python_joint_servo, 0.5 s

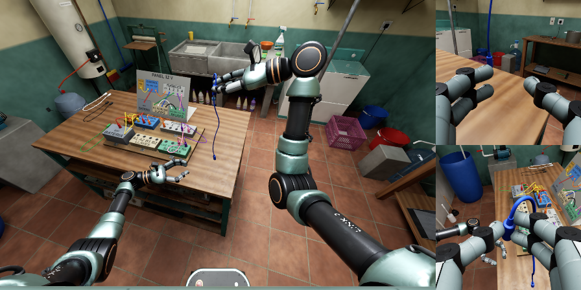R joints 48 -7 102 55 -104 64, 580 1 509, 29 87 -41, 94 -34 -6, 6, tips 0 -12 145, 12 11 147, -12 10 146. L joints 16 16 57 107 -81 -16, 548 157 121, 31 -95 -3, -95 -31 0, 32, tips 0 25 146, 12 -24 147, -12 -24 147. Torso joints 837. Base. Head 0 48. Camera 133 1 747, 67 0 -74, 0 -100 0
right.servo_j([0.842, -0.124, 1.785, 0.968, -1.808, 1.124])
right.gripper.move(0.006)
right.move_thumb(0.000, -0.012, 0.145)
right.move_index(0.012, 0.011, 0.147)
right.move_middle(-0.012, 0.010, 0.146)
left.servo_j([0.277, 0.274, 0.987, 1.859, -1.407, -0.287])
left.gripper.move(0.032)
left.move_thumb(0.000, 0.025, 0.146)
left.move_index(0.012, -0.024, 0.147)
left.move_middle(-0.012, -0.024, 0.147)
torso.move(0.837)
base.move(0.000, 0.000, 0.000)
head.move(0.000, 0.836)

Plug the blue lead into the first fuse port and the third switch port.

right.gripper.move(0.000)
right.move_thumb(0.000, -0.002, 0.141)
right.move_index(0.012, 0.004, 0.144)
right.move_middle(-0.012, 0.002, 0.143)
